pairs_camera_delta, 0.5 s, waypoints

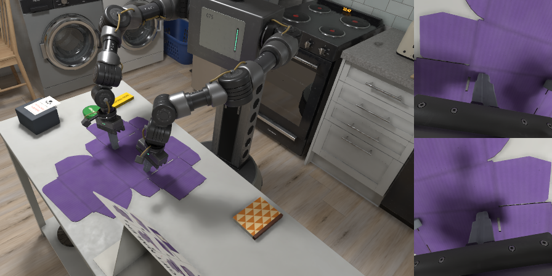R -356 30 1314, 8 87 50, -78 -26 57, 0. L -219 110 1236, -31 65 70, -72 -64 28, 0. Camera 918, 8 -76 -65

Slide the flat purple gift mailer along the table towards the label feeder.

R: position x=-12 y=+14 z=-12 rotation rx=-4.0 ry=-3.0 rz=+1.4 grip=+1 | L: position x=-10 y=+11 z=-8 rotation rx=-3.2 ry=-3.1 rz=+0.9
